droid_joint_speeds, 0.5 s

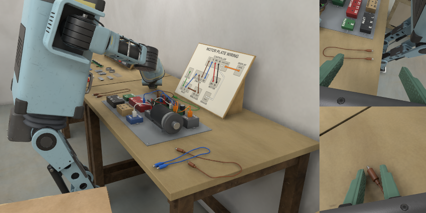R joints 83 -13 -109 47 -118 11 21, 541 244 17, 39 72 -58, 88 -47 0, 26. L joints -26 55 62 130 124 -102 116, 212 380 251, 0 -70 -71, -100 -1 1, 99. Torso joints 481. Base. Camera -190 -1262 518, 43 83 -35, 89 -46 0

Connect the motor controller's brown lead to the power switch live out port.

[0.00, 0.00, 0.01, 0.00, 0.00, 0.00, -0.01, 0.76, 0.00, 0.00, 0.00, 0.00, 0.00, 0.00, 0.00, 0.10, 0.000, 0.000, 0.000, 0.000]
